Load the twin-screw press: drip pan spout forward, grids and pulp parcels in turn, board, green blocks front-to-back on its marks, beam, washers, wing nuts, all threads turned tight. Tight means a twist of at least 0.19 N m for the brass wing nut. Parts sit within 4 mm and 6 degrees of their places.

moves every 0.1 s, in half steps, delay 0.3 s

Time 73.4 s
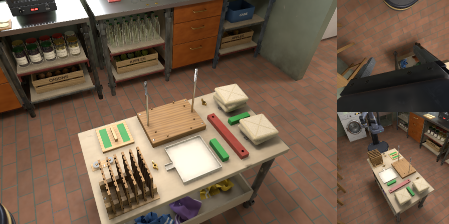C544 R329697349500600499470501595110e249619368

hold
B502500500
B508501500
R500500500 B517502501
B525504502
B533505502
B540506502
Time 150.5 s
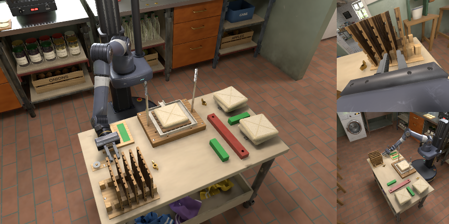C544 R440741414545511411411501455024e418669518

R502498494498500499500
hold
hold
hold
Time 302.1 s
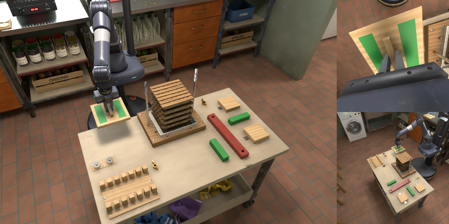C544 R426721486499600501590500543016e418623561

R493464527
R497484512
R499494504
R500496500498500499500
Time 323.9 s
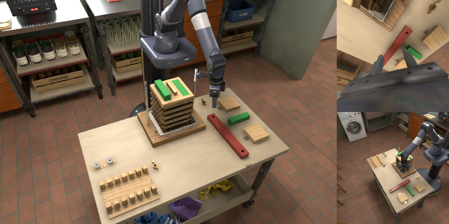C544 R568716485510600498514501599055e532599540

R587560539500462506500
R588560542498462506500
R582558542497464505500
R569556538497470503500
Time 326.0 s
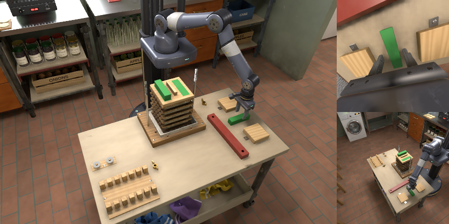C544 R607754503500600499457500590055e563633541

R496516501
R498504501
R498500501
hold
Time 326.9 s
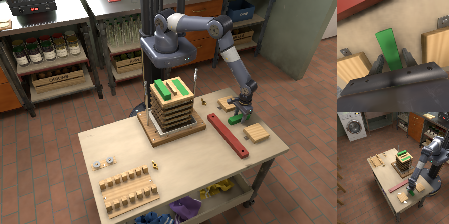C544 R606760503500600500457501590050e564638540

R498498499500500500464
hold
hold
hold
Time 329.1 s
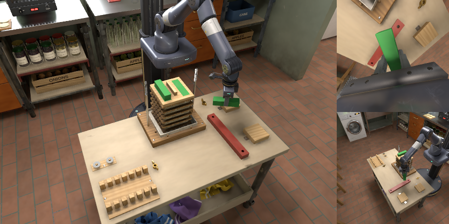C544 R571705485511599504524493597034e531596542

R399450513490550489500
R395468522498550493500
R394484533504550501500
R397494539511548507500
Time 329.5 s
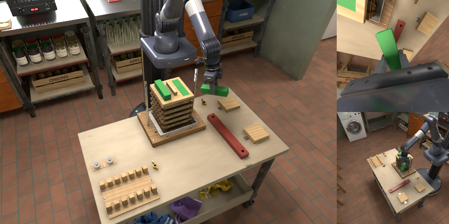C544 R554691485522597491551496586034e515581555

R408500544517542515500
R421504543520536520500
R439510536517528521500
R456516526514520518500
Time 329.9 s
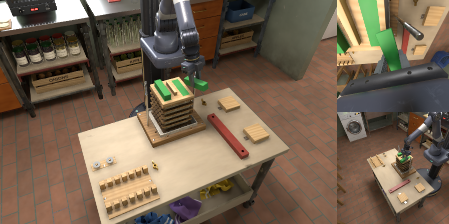C544 R531688493517598488579494561034e506575563

R473520516509512513500
R487520509506504508500
R495516505503500503500
R499510502
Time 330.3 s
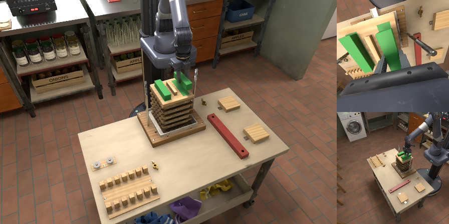C544 R519691500502600498590499544034e506576563

R500504500
hold
hold
hold
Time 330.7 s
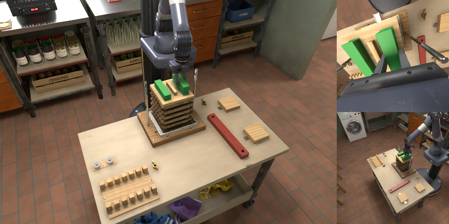C544 R518694500500600500590500543034e506577560

R499502502
R499508502
R500514500
R500518500500502500500
R499514502
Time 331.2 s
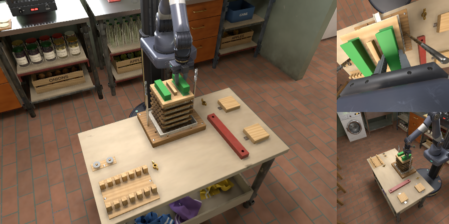C544 R518694500500600500590500543034e506577560

R498508501
R498504499
hold
hold
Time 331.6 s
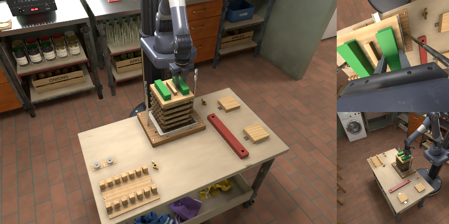C544 R519698500500600500591500543034e507578558

R500498500
hold
hold
R498500501
R498500501500500500514
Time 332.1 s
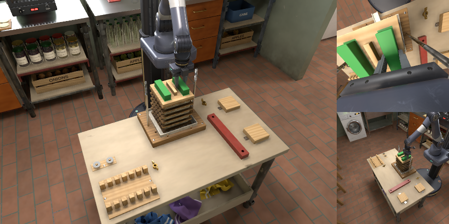C544 R519698500500600499591500542034e507578558

hold
hold
hold
hold
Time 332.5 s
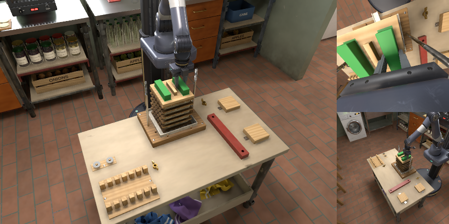C544 R518698500500600499590500543043e507578558

hold
R500492500500500500512
R500484500
R502470499
R506458493498498499500
R518454480496498499500
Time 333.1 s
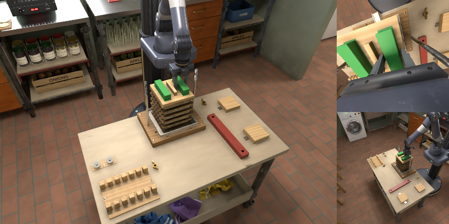C544 R519697500500600500591500543053e507578559

R534458465494496500500
R555476448494494500500
R572498436494496500500
R583524435494498500500
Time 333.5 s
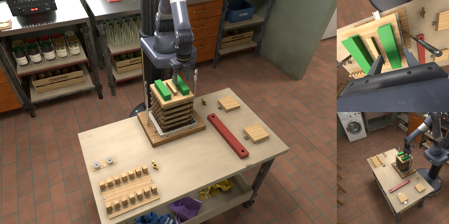C544 R521688497500600497590501544060e507576562

R587546442
R587566452502502499500
R584580464504504499500
R579590473506506500500
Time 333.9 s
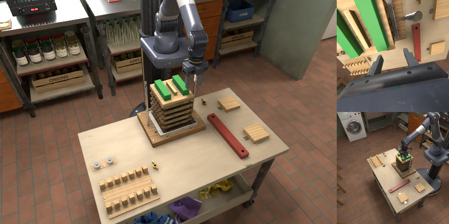C544 R538690483499600493589504546060e517584551

R577596481507506498500
R574598486506504500500
R575598489
R577596491501498498500
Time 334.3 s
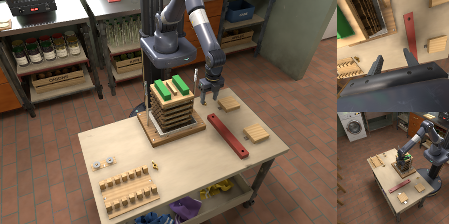C544 R557708476499600498590502543060e529601537

R575594490501496498500
R562588491498496499500
R549580496499496498500
R532564498
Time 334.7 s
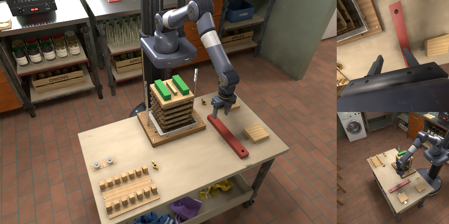C544 R574730473499600500590501543060e541621529

R517548498499498498500
R506530500
R499514502
R498506501498500499500
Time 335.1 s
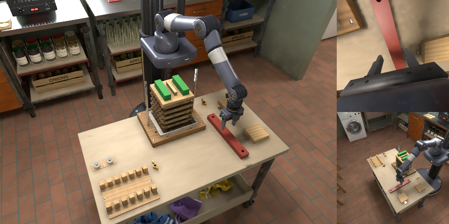C544 R584746472500600500589500545060e547635527

hold
hold
hold
R499504502500500500505
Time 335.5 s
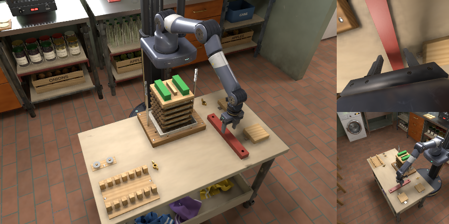C544 R584750472500600499589500546060e547637526

R498512501
R498522501
R498532501
R498538501
R498534501
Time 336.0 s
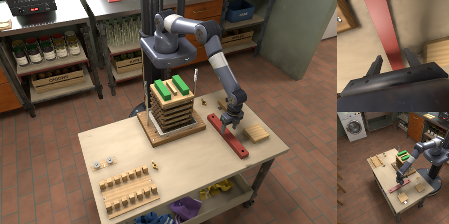C544 R584752472500600499589501546065e548639526

R498526501
R499516502
R499506502
R498500501
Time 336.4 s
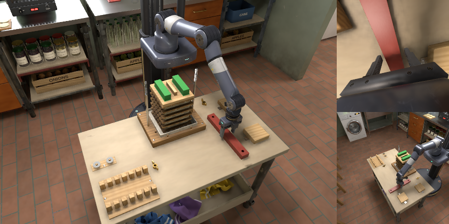C544 R584759472500600499589501546065e548645525

hold
hold
R499498502501500498460
R499498502501500498460
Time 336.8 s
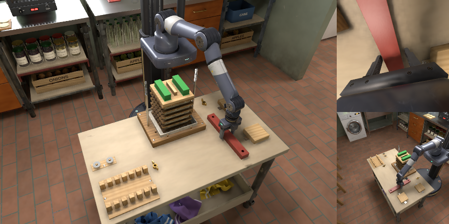C544 R584761472500600499589501546065e548646525

R498498499500500500460
R498498499500500500460
R498498501500500500460
R498498501500500500490
R499498502500500500490
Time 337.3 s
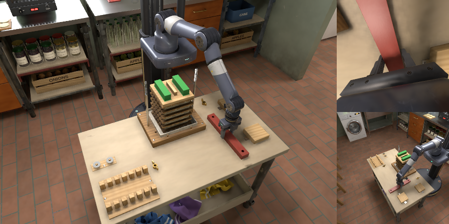C544 R584761472500600499589500546044e548646525

R499498502500500500490
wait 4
R500494500
R500486500
R499472498500502500500
R493460496500506500500
R484440492500512500500
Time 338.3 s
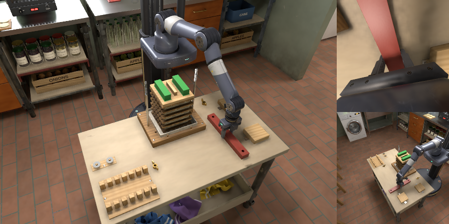C544 R584760472500600499589500546044e548645525

R474426487498518499500
R461414482498526501500
R449408481498534501500
R443404481498540501500
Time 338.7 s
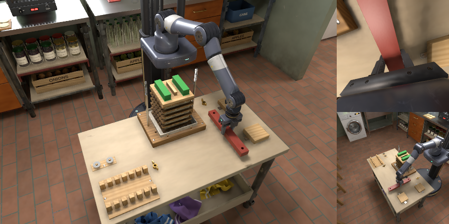C544 R581749470500600499593500538044e545635526

R438400484498544499500
R437400490498544499500
R435398496499542498500
R435400502499542498500
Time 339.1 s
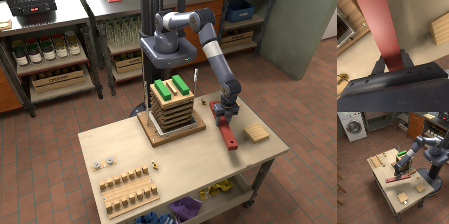C544 R569728466499600497600501509044e537619527

R434400508499544498500
R435404512499542496500
R433406518499542496500
R429406525499542496500
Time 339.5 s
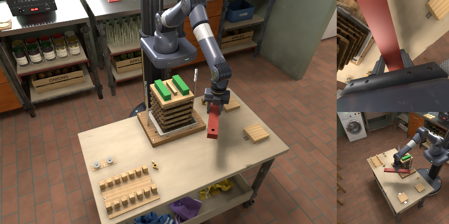C544 R555707466500600496597499475044e526602534

R430410529499542496500
R429416535501542496500
R425420543501540498500
R420430552502540501500
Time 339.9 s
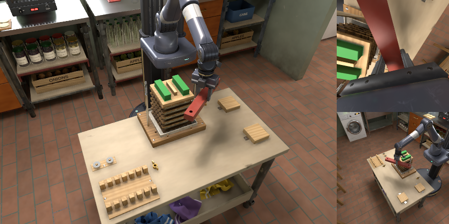C544 R540687470503600495584495445044e516588545

R417440557504540501500
R418456561506536502500
R424472563506532502500
R437492558505526503500
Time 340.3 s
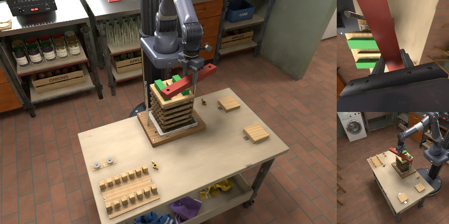C544 R523671481502600495562495422044e506577559

R453508546505520503500
R472518528504512501500
R486520515502506501500
R494518507
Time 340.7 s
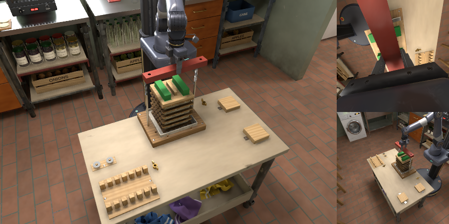C544 R509669493500600499545499411044e501573569

R497512503
hold
R500498500
hold
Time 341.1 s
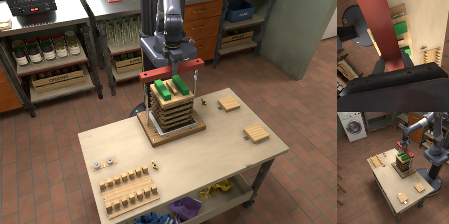C544 R507673495500600500542500409044e501573569

hold
R499500502
R498506501
R498512499
R498514499
R498512501
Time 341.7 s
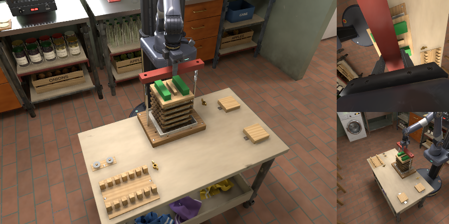C544 R507674495500600499543500409044e501573568

R499506502
R499502502
hold
hold
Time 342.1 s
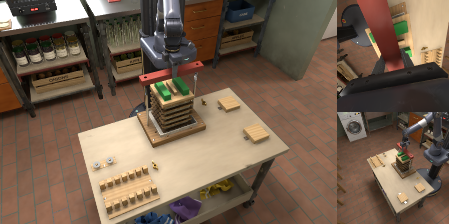C544 R507677495500600499543500410044e501574566

hold
R499504502
R499514502
R499528502
R500538500
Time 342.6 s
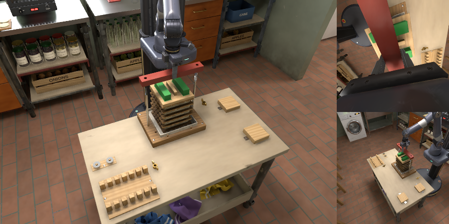C544 R507678495500600499543500410044e501574566

R500542500
R499538502
R499526502
R499512502
